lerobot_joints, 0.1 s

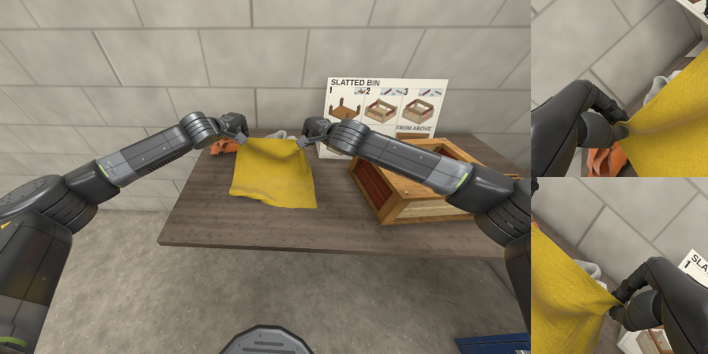R joints 93 36 -83 91 34 -47 59, 700 -107 119, 46 12 -88, 85 23 47, 0, tips 13 36 124, 25 46 124, 8 49 126, -10 43 56, -22 42 51. L joints 88 36 -75 87 40 -42 44, 712 112 121, 45 -16 -88, -82 30 -48, 0, tips 12 -40 125, 23 -51 126, 6 -52 126, -10 -43 56, -22 -42 51. Torso joints 184. Base. Head 3 35. Camera 163 4 468, 71 4 -70, 5 -100 -1
{"right_j1.pos": 93.2, "right_j2.pos": 36.4, "right_j3.pos": -83.3, "right_j4.pos": 91.0, "right_j5.pos": 33.5, "right_j6.pos": -47.3, "right_j7.pos": 59.4, "right_grip.pos": 0, "right_thumb_x.pos": 13.3, "right_thumb_y.pos": 36.5, "right_thumb_z.pos": 124.5, "right_index_x.pos": 24.5, "right_index_y.pos": 46.1, "right_index_z.pos": 124.3, "right_middle_x.pos": 8.3, "right_middle_y.pos": 48.9, "right_middle_z.pos": 126.2, "right_ring_x.pos": -10.1, "right_ring_y.pos": 42.5, "right_ring_z.pos": 56.1, "right_little_x.pos": -21.7, "right_little_y.pos": 41.6, "right_little_z.pos": 51.0, "left_j1.pos": 88.3, "left_j2.pos": 36.3, "left_j3.pos": -75.3, "left_j4.pos": 86.7, "left_j5.pos": 40.2, "left_j6.pos": -42.5, "left_j7.pos": 44.5, "left_grip.pos": 0, "left_thumb_x.pos": 12.2, "left_thumb_y.pos": -40.3, "left_thumb_z.pos": 125.2, "left_index_x.pos": 23.0, "left_index_y.pos": -51.4, "left_index_z.pos": 126.0, "left_middle_x.pos": 5.6, "left_middle_y.pos": -51.5, "left_middle_z.pos": 125.6, "left_ring_x.pos": -10.0, "left_ring_y.pos": -43.0, "left_ring_z.pos": 55.8, "left_little_x.pos": -21.8, "left_little_y.pos": -41.6, "left_little_z.pos": 50.9, "t1.pos": 183.7, "forward.pos": 0.0, "left.pos": 0.0, "turn_left.pos": 0.0, "pan.pos": 2.9, "tilt.pos": 35.4}

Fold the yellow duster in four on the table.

{"right_j1.pos": 94.1, "right_j2.pos": 35.1, "right_j3.pos": -83.2, "right_j4.pos": 87.6, "right_j5.pos": 35.5, "right_j6.pos": -45.9, "right_j7.pos": 57.2, "right_grip.pos": 0, "right_thumb_x.pos": 17.3, "right_thumb_y.pos": 59.0, "right_thumb_z.pos": 115.9, "right_index_x.pos": 20.3, "right_index_y.pos": 37.1, "right_index_z.pos": 121.0, "right_middle_x.pos": 4.7, "right_middle_y.pos": 37.7, "right_middle_z.pos": 120.0, "right_ring_x.pos": -10.6, "right_ring_y.pos": 42.1, "right_ring_z.pos": 56.6, "right_little_x.pos": -21.2, "right_little_y.pos": 41.1, "right_little_z.pos": 51.5, "left_j1.pos": 89.5, "left_j2.pos": 34.5, "left_j3.pos": -75.4, "left_j4.pos": 82.9, "left_j5.pos": 42.5, "left_j6.pos": -41.5, "left_j7.pos": 42.1, "left_grip.pos": 0, "left_thumb_x.pos": 17.1, "left_thumb_y.pos": -64.2, "left_thumb_z.pos": 115.9, "left_index_x.pos": 20.3, "left_index_y.pos": -39.5, "left_index_z.pos": 121.1, "left_middle_x.pos": 5.8, "left_middle_y.pos": -41.5, "left_middle_z.pos": 120.5, "left_ring_x.pos": -9.9, "left_ring_y.pos": -42.6, "left_ring_z.pos": 55.8, "left_little_x.pos": -21.2, "left_little_y.pos": -41.3, "left_little_z.pos": 51.1, "t1.pos": 183.7, "forward.pos": 0.0, "left.pos": -0.1, "turn_left.pos": 0.0, "pan.pos": 3.0, "tilt.pos": 35.4}
